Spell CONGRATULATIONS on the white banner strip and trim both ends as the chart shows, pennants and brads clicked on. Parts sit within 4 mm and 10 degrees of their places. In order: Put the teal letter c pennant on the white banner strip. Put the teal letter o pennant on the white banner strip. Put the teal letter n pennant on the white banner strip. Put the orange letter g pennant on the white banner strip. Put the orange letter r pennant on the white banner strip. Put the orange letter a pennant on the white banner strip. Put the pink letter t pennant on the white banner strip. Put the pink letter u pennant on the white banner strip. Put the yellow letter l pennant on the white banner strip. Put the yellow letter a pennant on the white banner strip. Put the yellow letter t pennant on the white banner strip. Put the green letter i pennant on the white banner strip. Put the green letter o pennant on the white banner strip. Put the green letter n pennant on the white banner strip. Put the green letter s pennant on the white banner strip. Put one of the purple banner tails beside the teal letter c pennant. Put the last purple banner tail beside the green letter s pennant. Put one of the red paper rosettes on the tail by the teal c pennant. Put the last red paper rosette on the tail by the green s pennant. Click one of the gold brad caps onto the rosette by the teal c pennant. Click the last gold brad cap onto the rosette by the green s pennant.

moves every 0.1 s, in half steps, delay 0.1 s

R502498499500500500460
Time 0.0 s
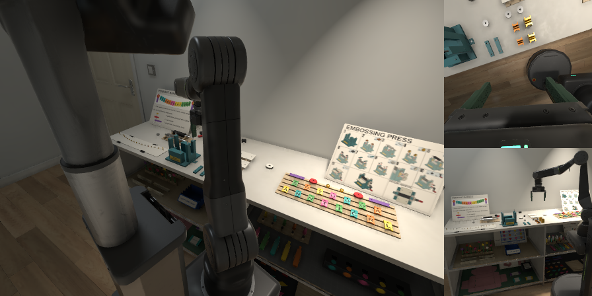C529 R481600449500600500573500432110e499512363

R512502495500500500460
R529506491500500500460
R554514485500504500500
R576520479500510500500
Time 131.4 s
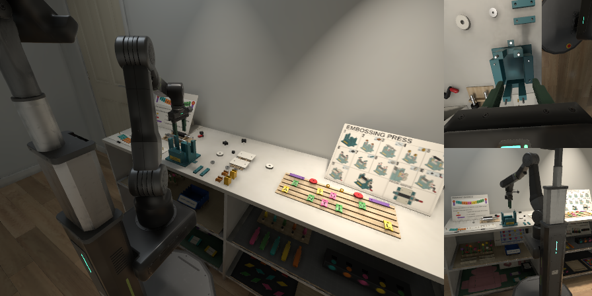C529 R445618507499600501448500414057e432513429

R598506450
R598508450
R598510450
R596510449
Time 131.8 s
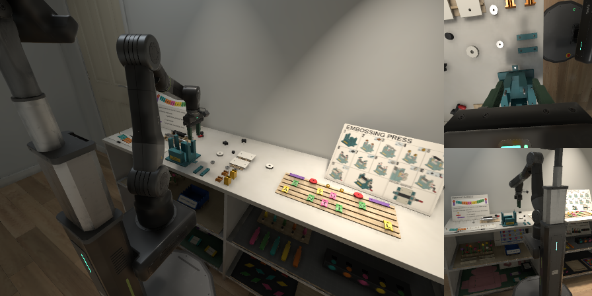C529 R466620496499600501448500414057e437511424

R596514449499498498500
R598516452
R598518452
R598520452
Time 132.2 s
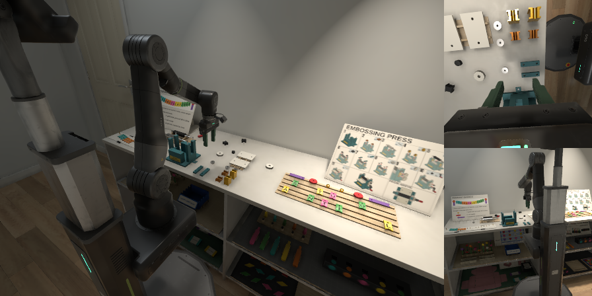C529 R487623485499600500449500414057e443512423

R598522452
R598520452
R596520451
R596520451
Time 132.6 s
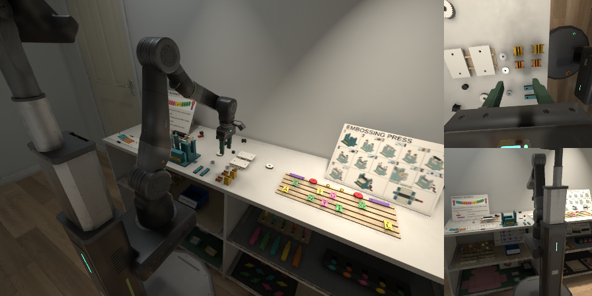C529 R508628475499600500449500414057e451513426

R598522452
R598522450
R598522450501498498500
R598520452
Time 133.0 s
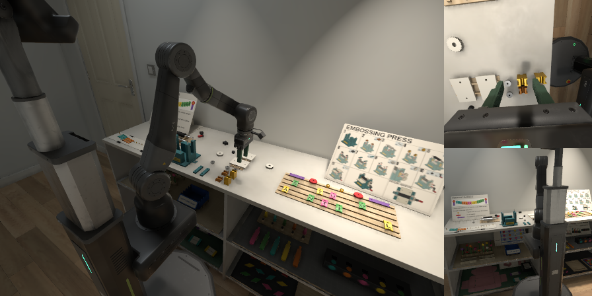C529 R529633464499600500449500414057e463517429

R596520451
R596520451499500498500
R596522451
R596522451
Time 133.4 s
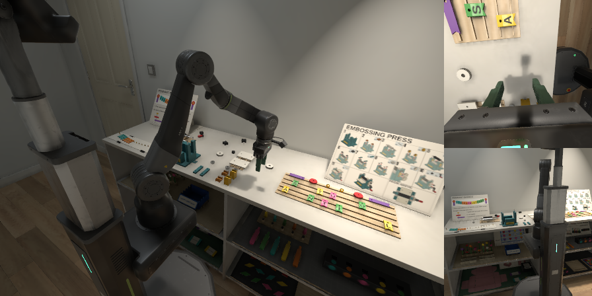C529 R550637453499600501450500414057e478522430

R594520451
R594520451
R594520451
R594520451
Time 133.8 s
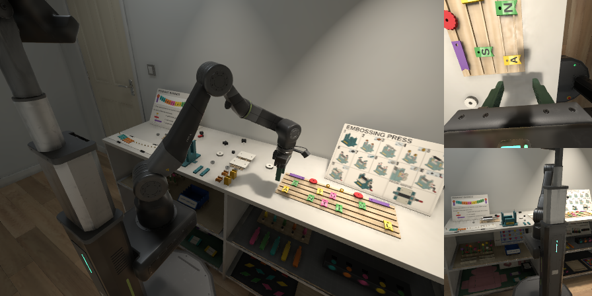C529 R571642442499600500450500414057e494531428

R592518450
R592518450
R592520450
R592520450
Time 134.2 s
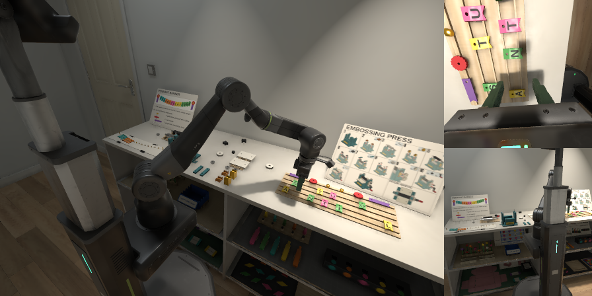C529 R592647431499600500450500414057e509542425

R589518454
R582518456
R561514465
R539508477
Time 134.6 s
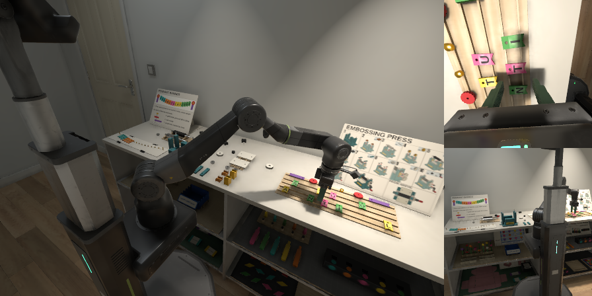C529 R611651421499600500450500414057e523558421

R520500489
hold
hold
hold
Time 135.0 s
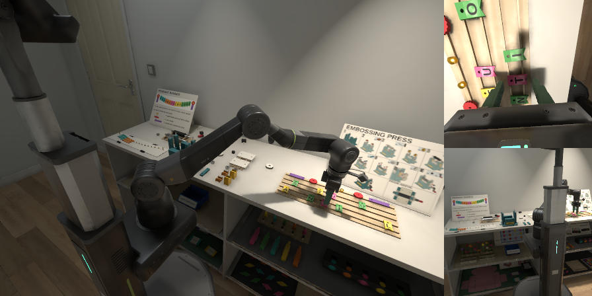C529 R615652419500600500450500414057e527564420

hold
hold
R495498503
hold
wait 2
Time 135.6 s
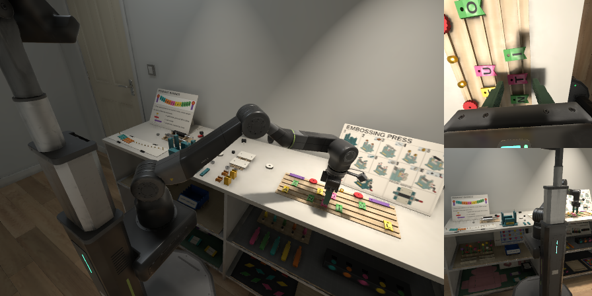C529 R615652420500600500450500414057e527564420

R496512499
R496528501
R496532501
R498528501
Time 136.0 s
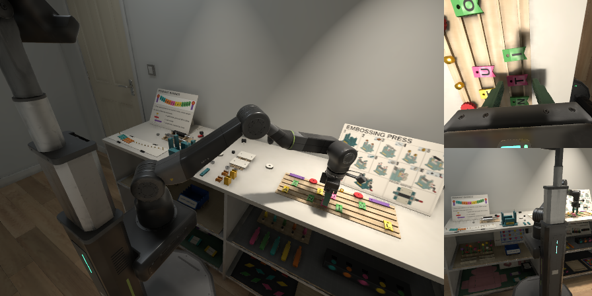C529 R615655420500600500450500414057e527565420

hold
R498502499
hold
R496498499500500500460
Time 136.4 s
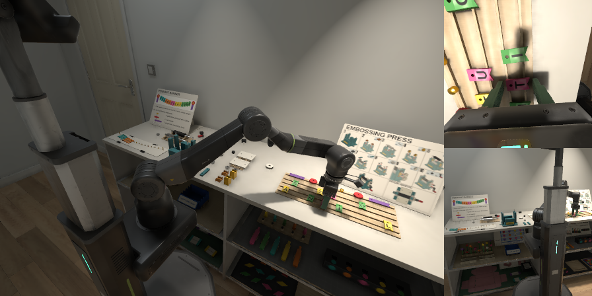C529 R615659420500600500450500414057e528567420

R498498499500500500460
R498498499500500500460
hold
R498498499500500500460
R498498499500500500490
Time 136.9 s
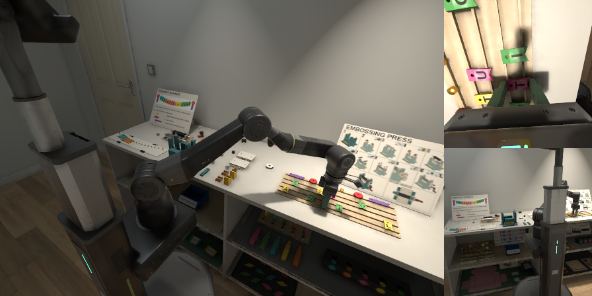C529 R615659420499600500450500414045e528567420

R496490499500500500490
R496476499500500500490
R498464499
R498462499
R498472499
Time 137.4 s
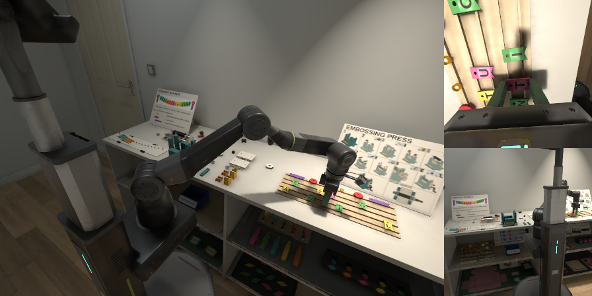C529 R615655420499600500450500414045e527565420

hold
R498496499
hold
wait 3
R481494507499500498500
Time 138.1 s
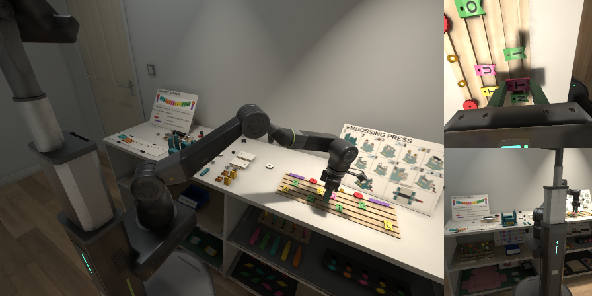C529 R615652420499600500450500414045e527564420

R462490519
R438482531
R419480538
R407476545
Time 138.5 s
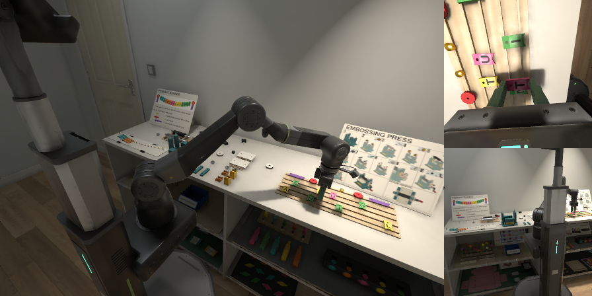C529 R608650424500600499450500414045e521556422

R402476548
R402478548
R402478548
R402476548
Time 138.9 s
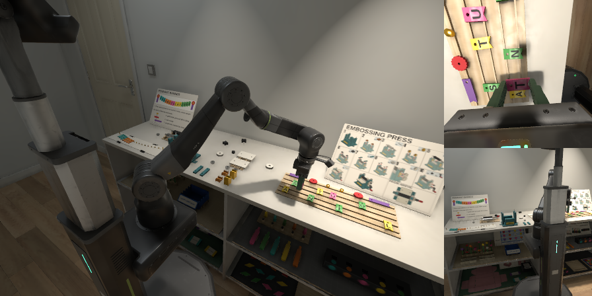C529 R587646434501600499450500414045e507540426

R402476548
R403478546
R403478546
R402476548
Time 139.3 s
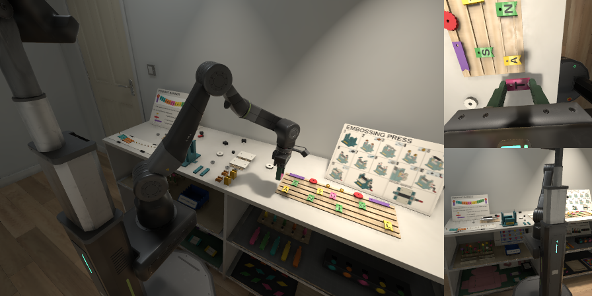C529 R566641445501600499450500414045e491529429

R400476548
R402478548
R402478548
R402478548
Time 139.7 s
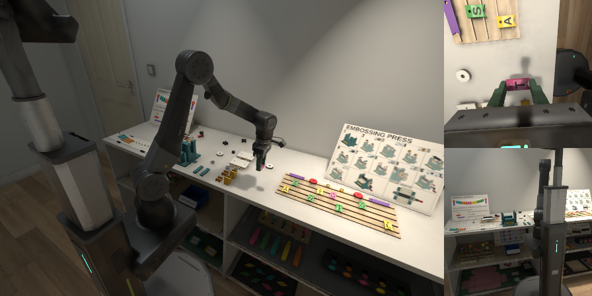C529 R545636456501600499450500414045e476521430

R402476548
R402476548
R402478548
R402478548
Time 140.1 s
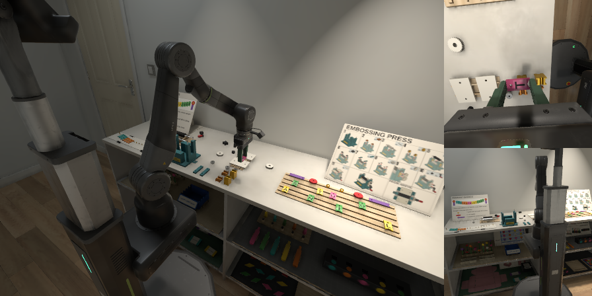C529 R524632466501600499450500414045e461516429

R404478549
R404478549
R404478549
R404478549
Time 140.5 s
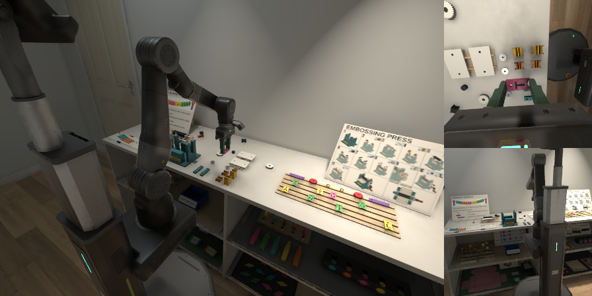C529 R502627477501600499450500414045e449513426

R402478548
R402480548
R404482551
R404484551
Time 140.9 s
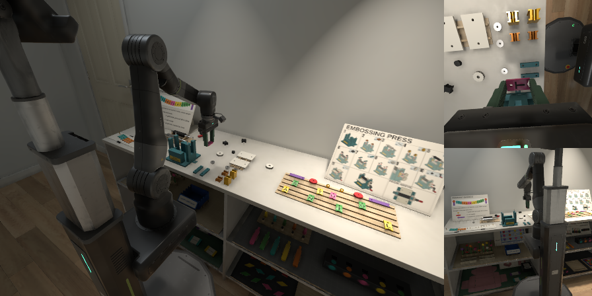C529 R481623488501600499450500414045e441511423

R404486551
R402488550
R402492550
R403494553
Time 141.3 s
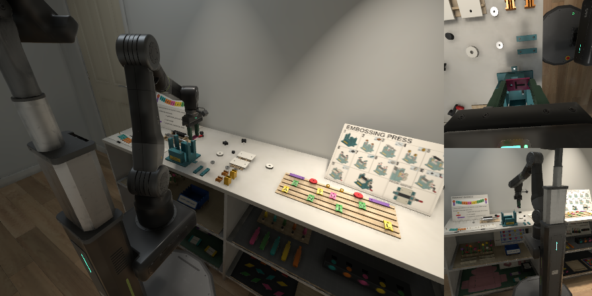C529 R460620498501600499450500414045e436512424

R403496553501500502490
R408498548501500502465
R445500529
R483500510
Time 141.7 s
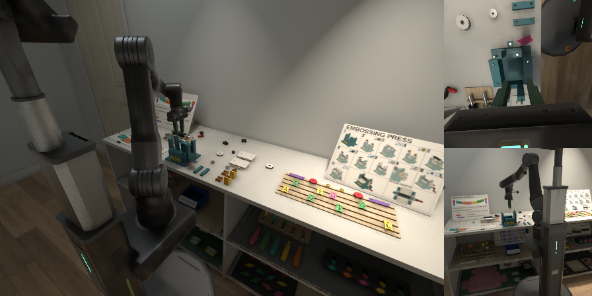C529 R439619509501600499450500414035e431513430

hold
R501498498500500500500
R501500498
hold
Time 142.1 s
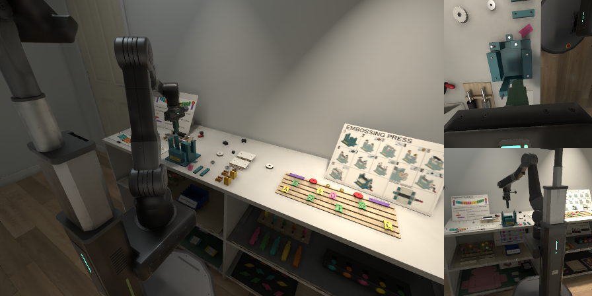C529 R437619510500600499450500414000e431513431

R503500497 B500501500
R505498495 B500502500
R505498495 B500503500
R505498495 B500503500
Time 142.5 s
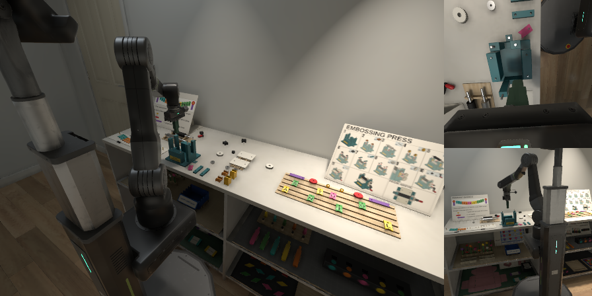C529 R437619510501600499450500414000e430513431

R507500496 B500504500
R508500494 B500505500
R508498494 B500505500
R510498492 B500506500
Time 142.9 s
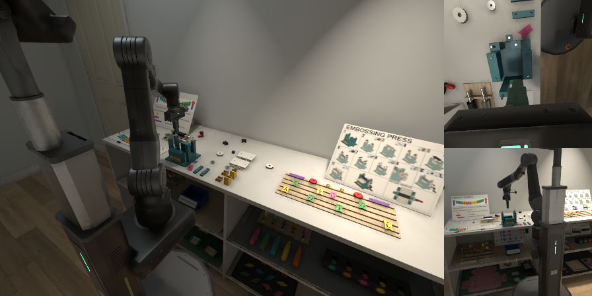C529 R437619510500600499450500414000e429513431

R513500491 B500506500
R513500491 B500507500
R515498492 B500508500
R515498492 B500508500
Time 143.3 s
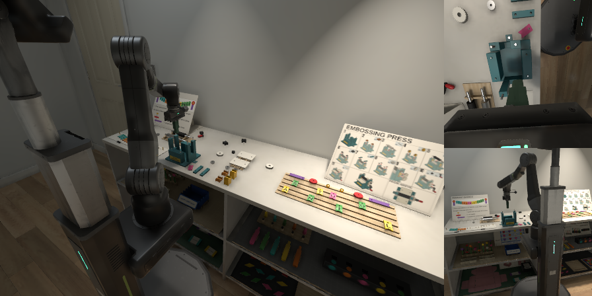C529 R437619510500600499450500414000e428513432

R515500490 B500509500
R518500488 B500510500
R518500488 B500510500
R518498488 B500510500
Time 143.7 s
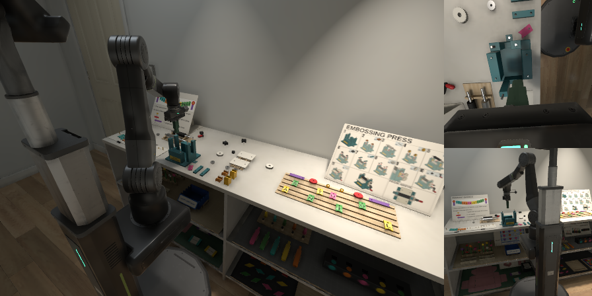C529 R437619510500600499450500414000e425512432

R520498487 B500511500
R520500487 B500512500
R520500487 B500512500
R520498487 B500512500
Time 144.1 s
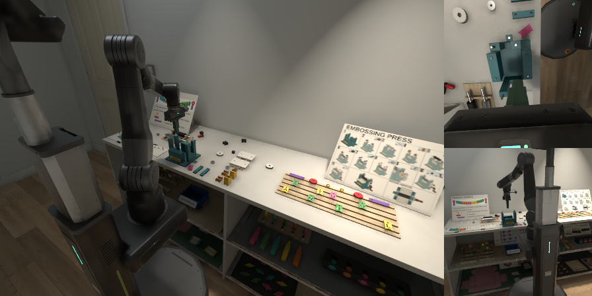C529 R437619510500600499450500414000e422512433

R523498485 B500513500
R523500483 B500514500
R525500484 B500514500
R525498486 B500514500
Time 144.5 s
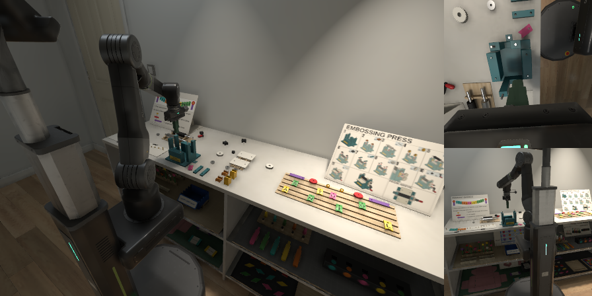C529 R437619510500600499450500414000e418512434

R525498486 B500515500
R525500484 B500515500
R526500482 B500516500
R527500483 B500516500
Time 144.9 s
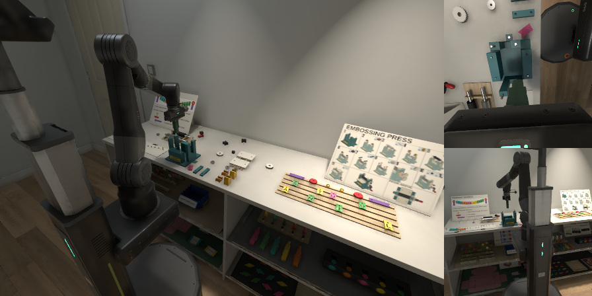C529 R437619510500600499450500414000e414511435

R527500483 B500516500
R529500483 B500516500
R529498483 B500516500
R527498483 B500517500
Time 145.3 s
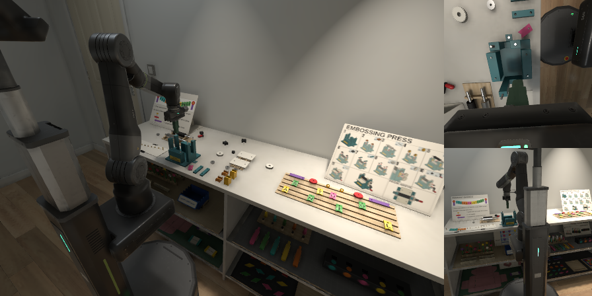C529 R437619510500600499450500414000e409511437

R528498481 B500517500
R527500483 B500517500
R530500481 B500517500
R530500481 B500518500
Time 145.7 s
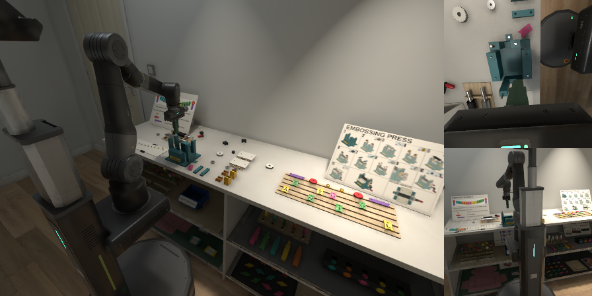C529 R436619510500600500450500414000e404511440

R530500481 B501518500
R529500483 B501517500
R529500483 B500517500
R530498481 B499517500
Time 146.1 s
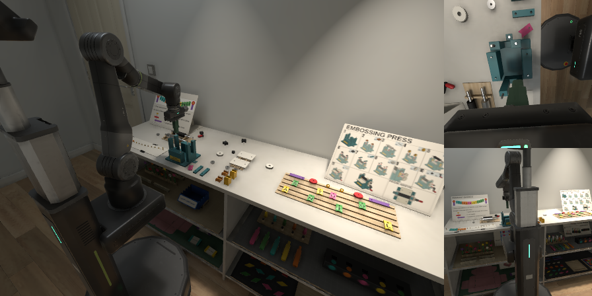C529 R437619511500600499450500414000e398511443

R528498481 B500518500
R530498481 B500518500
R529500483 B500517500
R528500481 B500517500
